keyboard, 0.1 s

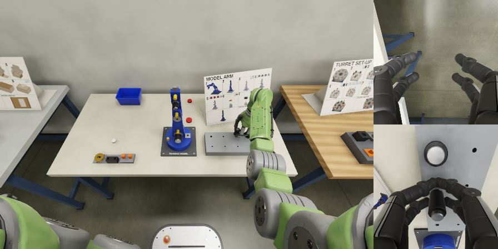R 293 712 500, -10 100 0, 0 0 -100, 0, tips 19 -4 145, 18 5 146, -18 19 146, -18 -16 146. L -604 595 74, 1 100 0, 1 0 -100, 58, tips 18 37 146, 18 -37 147, -18 -37 147, -18 37 147. Base. Head 0 52. Camera 798, 0 79 61, 100 0 0

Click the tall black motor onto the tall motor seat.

R> a19 r3 w1
